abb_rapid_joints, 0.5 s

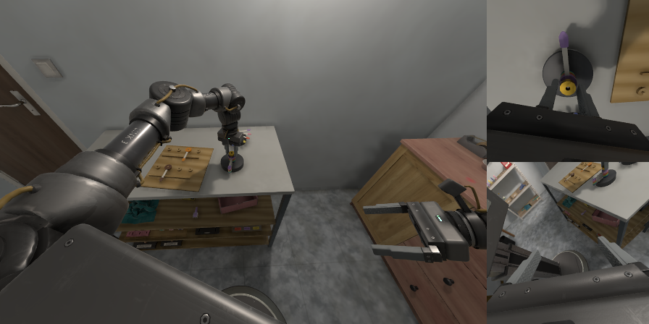R joints 52 65 -39 131 -62 28 -95, 381 -203 247, -6 83 -56, 97 -9 -24, 110. L joints 93 19 -114 50 -73 17 120, 663 296 84, 0 0 -100, 5 100 0, 36. Torso joints 751. Camera 126 29 629, 65 25 -72, 36 -93 0
T_ROB_R: MoveAbsJ [52.5,64.8,-38.7,130.8,-62.1,27.7,-95.3], vmax, fine, tool0;
T_ROB_R: g_MoveTo 110.0;
T_ROB_L: MoveAbsJ [92.8,18.9,-114.4,49.9,-73.4,16.8,120.1], vmax, fine, tool0;
T_ROB_L: g_MoveTo 35.9;
Set_torso [751.3];

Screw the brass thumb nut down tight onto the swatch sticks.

T_ROB_R: MoveAbsJ [52.6,64.8,-38.6,130.9,-62.1,27.8,-95.2], vmax, fine, tool0;
T_ROB_L: MoveAbsJ [90.9,19.1,-108.0,47.1,-77.4,12.5,149.8], vmax, fine, tool0;
T_ROB_L: g_MoveTo 27.0;
Set_torso [750.1];
